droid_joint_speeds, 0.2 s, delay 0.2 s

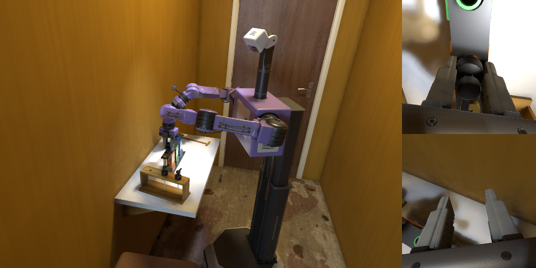R joints 146 108 39 137 42 66 11, 492 -328 279, 77 16 -61, 20 -98 -1, 40. L joints 98 -10 70 63 81 90 -80, 488 -130 151, -1 0 -100, -84 55 0, 32. Torso joints 809. Base. Camera 581 1222 879, -18 -89 -43, -98 17 5

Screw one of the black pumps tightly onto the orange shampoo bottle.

[0.00, 0.00, 0.00, 0.00, 0.00, 0.00, 0.00, 0.57, 0.03, -0.02, -0.04, 0.00, 0.04, -0.04, -2.04, 0.99, 0.000, 0.000, 0.000, 0.00]
